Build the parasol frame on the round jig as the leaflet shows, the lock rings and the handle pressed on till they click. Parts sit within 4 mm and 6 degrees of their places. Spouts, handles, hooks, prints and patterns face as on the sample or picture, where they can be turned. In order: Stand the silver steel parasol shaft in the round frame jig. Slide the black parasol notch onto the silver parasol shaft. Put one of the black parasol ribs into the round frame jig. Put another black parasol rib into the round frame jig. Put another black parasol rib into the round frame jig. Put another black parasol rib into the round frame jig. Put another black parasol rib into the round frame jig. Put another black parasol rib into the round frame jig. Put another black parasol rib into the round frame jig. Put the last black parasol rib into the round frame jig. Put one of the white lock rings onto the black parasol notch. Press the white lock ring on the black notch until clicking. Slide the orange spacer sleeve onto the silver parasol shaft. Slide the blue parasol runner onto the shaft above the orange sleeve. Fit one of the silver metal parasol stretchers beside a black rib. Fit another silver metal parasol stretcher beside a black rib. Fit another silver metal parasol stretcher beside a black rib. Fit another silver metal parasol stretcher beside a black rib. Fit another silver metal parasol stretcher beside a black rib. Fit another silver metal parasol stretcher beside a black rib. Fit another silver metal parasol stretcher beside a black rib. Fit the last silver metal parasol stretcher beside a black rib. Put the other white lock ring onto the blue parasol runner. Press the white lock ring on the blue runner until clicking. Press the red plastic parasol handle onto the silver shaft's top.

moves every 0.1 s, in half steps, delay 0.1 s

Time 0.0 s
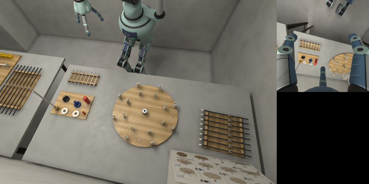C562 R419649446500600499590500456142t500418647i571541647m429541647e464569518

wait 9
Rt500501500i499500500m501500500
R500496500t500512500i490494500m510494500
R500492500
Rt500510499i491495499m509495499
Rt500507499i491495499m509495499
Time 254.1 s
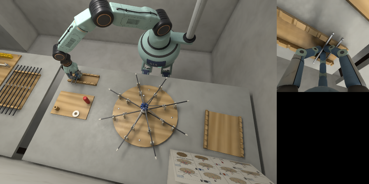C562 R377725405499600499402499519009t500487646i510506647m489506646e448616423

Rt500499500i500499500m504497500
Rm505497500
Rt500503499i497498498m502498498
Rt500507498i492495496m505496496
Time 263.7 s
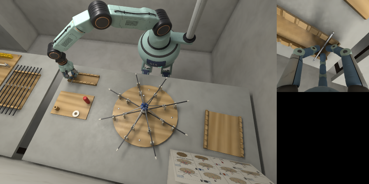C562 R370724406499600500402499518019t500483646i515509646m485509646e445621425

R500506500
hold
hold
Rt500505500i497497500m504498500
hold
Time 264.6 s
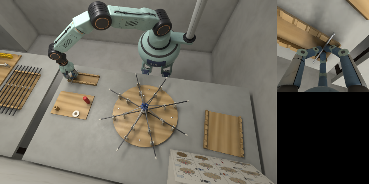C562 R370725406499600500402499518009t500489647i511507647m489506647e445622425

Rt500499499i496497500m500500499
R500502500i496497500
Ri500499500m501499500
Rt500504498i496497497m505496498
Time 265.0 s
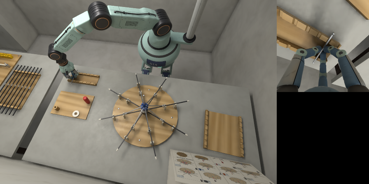C562 R370725406499600500402499518007t500487647i508505647m490506646e445622425

Rt500508497i493495494m510494495
Rt500510496i490493493m511493493
R500488500m509494494
R500464500i492494495m508494495
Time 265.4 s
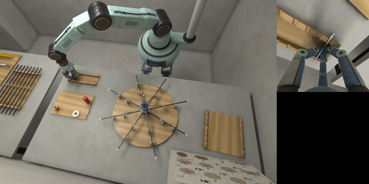C562 R370725406499600500402499518002t500489646i506504645m493505645e445622425

R507444498500498500500
R517434490498494499500
R542438477496486495500
R577454458494476491500
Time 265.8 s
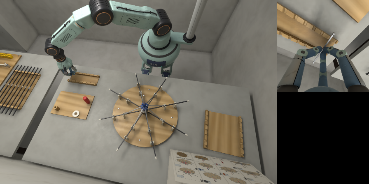C562 R372715405499600499401499516002t500489646i506505645m494505645e448615425

R601470446493470490500
R609478442493468490500
R613482440490466490500
R613484440488466489500
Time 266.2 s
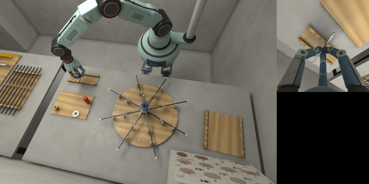C562 R395707392507600494401506492002t500489646i506505645m494505645e460602421

R613484440488466489500
R611484439487464490500
R611484439487464490500
R613484440487466490500
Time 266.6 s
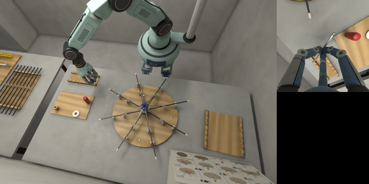C562 R419703379515598488407511466002t500489646i506505645m494505645e472593417

R613486440486468492500t500509495i493494495m507494495
R614486438483466492500
R610484440483466492500
R613484440483466492500
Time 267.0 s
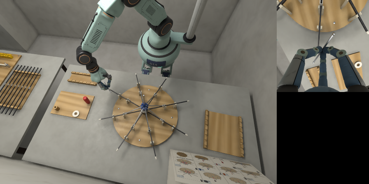C562 R444700366523596483419510443002t500489646i506505645m494505645e484587415

R614484438483468492500
R614486438482468494500
R606494442482470494500
R597504445484474495500i494493496
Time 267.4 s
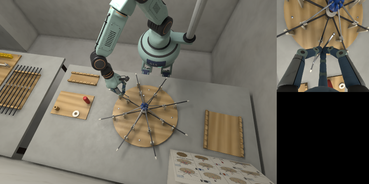C562 R469696353532592478435504424002t500489646i506505645m494505645e494583413

R575518457488480496500
R545532474492490497500
R520530487t500508496i491494494m509494495
R504514495
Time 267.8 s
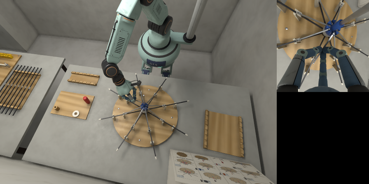C562 R482701345536590476445500417002t500489646i506504646m494505645e498584409

hold
hold
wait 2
R502504497500500503500
R505506496
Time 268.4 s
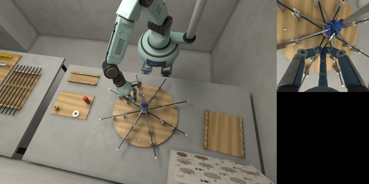C562 R483702345537590475445500417002t500489646i506505645m494505646e497584408

R506510495502500501500
R506514495502500501500
R505518496
R501516498
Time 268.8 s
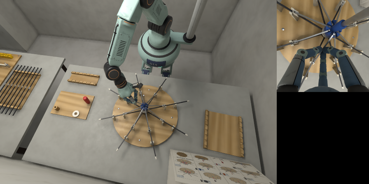C562 R484704344535590476445500417002t500489646i506505645m494505646e498585407

R500514500
R500510500
hold
hold
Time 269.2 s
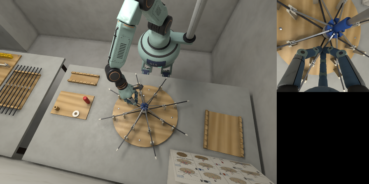C562 R484707343535591476445500417002t500489646i506505645m494505646e497587406

hold
Rt500504498i496497497m504497497
Rt500499500i499500500m501500500
Rt500498500i502501500m498501500
Rt500496500i504502500m496502500
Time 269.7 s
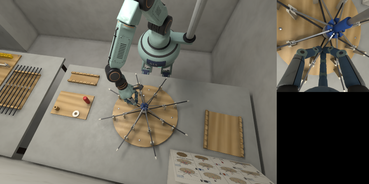C562 R484707343535591476445500417004t500488646i507505646m493505646e497587406

Rt500495500i506503500m494503500
Rt500495500i506503501m494503501
Rt500498500i505502501m495502501
hold
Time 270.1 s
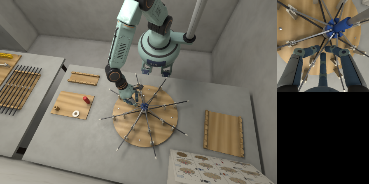C562 R484707343535591476445500417014t500483646i512508646m488508646e497587406

R496492502
R491478506i501500500m499500500
R486464509
R480454513
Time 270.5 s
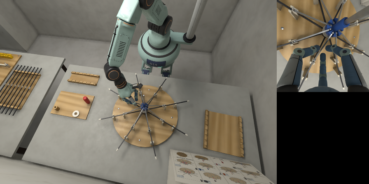C562 R483705344535590476445500417018t500482646i514509647m485509647e497586407

R469458504
R452472487
R440488470
R429498459
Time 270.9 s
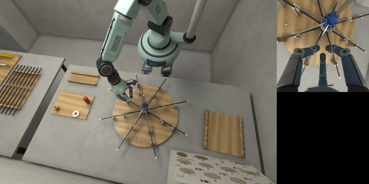C562 R475696343535590476445499417019t500482646i515509646m485509647e497584410

R435504461
R453504469
R473502482
R489500494
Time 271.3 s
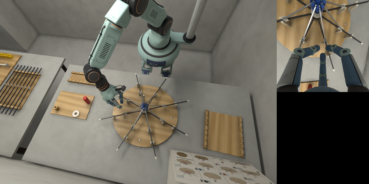C562 R462697336536590476445500417019t500482646i515509646m485509647e489591404

R498500499
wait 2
Rt500497501i503502501m497502501
Rt500482505i516509505m484509505
Rt500462505i536521505m464521505
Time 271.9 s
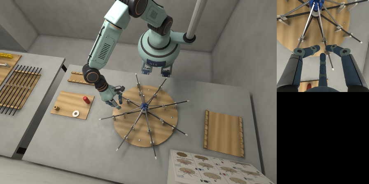C562 R462697336535590476445500417020t500482647i515509647m485509647e488592404

Rt500446500i548528500m452528500
Rt500456496i541524495m459524495
Rt500472494
hold
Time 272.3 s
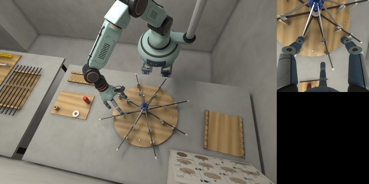C562 R462697336535590476445500417125t500429650i560535650m440535651e488592404

hold
Rt500499500
hold
hold
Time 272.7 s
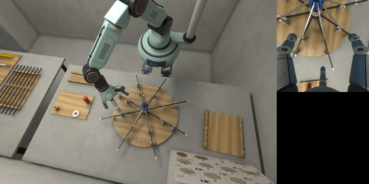C562 R462697336535590476445500417142t500417646i571541647m429541647e488592404

R500496500t500513500i490494500m510494500
R500492500
Rt500510499i491494499m509495499
Rt500507499i491495499m508495499
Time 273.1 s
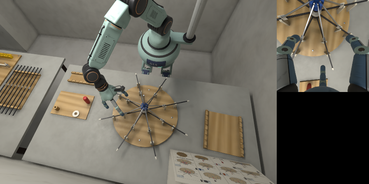C562 R462696336535590476445500417129t500428647i563536647m437536647e488591404

Rt500506500i490494500m509494500
Rt500506500i489494500m510494500
Rt500506500i489494500m511494500
Rt500507500i489494500m510494500
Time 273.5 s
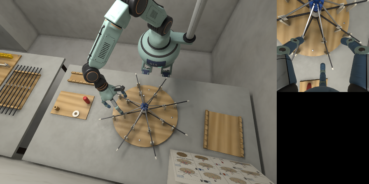C562 R462696336535591476445500417110t500435647i553531646m446531647e488591404

Rt500508500i489494499m510494500
Rt500508500i490494495m510494496
Rt500509500i490494491m510494493
Rt500509500i494497494m509495492 B500498500
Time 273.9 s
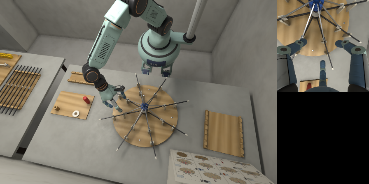C562 R462696336535590476445500417081t500445647i538522645m460523646e488591404

Rt500510497i496497494m505497494 B500494500
Rt500512492i497498495m504498494 B500488500
Rt500511490 B500483499
Rt500505494 B500479499
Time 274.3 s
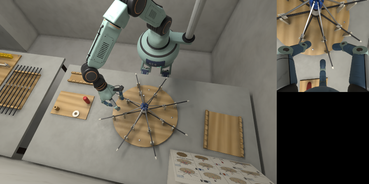C562 R460696336535591476445499417061t500456645i531518637m469518638e486591405

Rt500503496 B500475499
Rt500502497 B500471499
Rt500502501i497498499m503498499 B501468499
Rt500498503i500500501m501500500 B501466499
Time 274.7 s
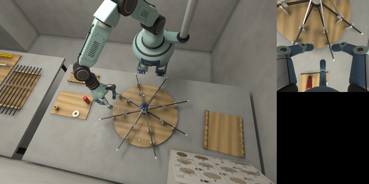C562 R449696338535591476444499417052t500465636i529517634m471517634e475591407

Rt500501499i500500501m499500500 B500464499
Rm499501500 B500463499
B500464499
B500464499
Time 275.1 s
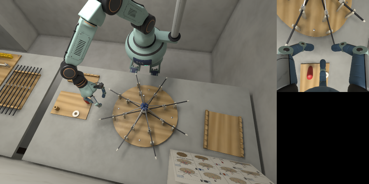C562 R433696341535590476444500417051t500466635i529516635m471516634e460591410

B501466499
B501468499
B500470500
B500473500
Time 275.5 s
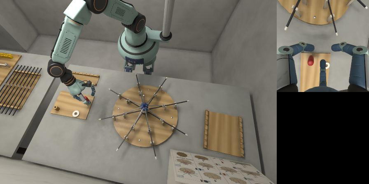C562 R418696344535590476444500417050t500467635i529516635m471517634e445591413

B500477499
B500482499
B500487500
B500492500
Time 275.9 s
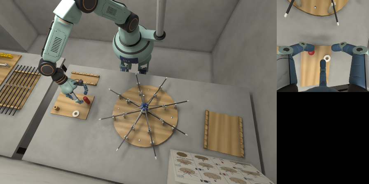C562 R407696346535590476444500417050t500467635i529516635m471517634e435591415

hold
hold
hold
R492510494501492508500
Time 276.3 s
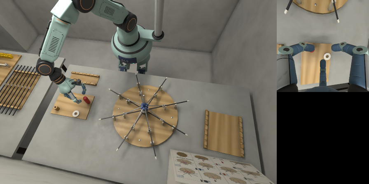C562 R405696347535590476444500417050t500467635i529516635m471517634e433591415

R478522486502484517500
R464538475507472528500
R454552468511462538500
R448560463514456541500
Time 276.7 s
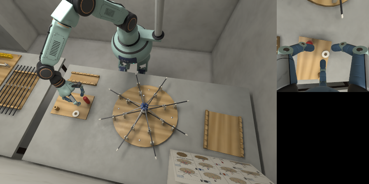C562 R401700344527595482454496411050t500467635i529516635m471517634e432595411

R448562463515456539500
R459566471514464531500
R474566481510476520500
R487556490504488511500
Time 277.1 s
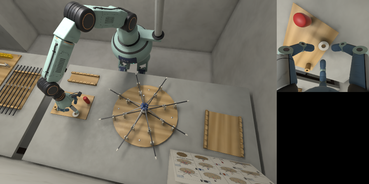C562 R390714337504600497484498401051t500467635i529516635m471517634e430607401

R497538498
R499518502
hold
hold
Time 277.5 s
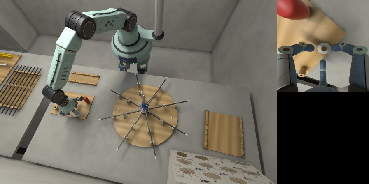C562 R388723336499600499490499401051t500467635i529516635m471517634e429613397

R502500501
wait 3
R500506497
R499512494
R500520493
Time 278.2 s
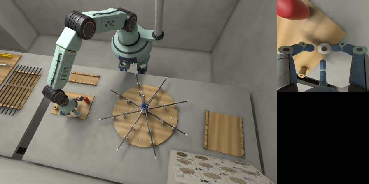C562 R388723336499600499490499401051t500467635i529516635m471517634e429613397

R502524494
R501522496
R501516498
R500508500
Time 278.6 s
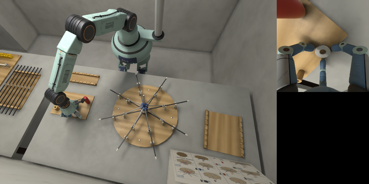C562 R388728335499600500490499401051t500467635i529516635m471517634e428616395

hold
hold
hold
Rt500505498i496498498m504497499
hold
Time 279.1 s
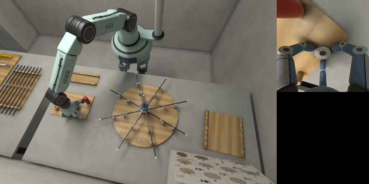C562 R388729335499600499490499401050t500467634i529516635m471517634e428617395

hold
Ri495497499m505497499
Ri495497499m505497499
Rt500497501i495497500m505497500
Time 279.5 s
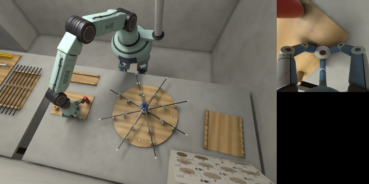C562 R388729335499600499490499401040t500472633i524514633m476513633e428617395

Rt500504499i498499499m502499499
Rt500508498i496498497m505498497
R500488500t500507498i495498497
R498466499m505497497
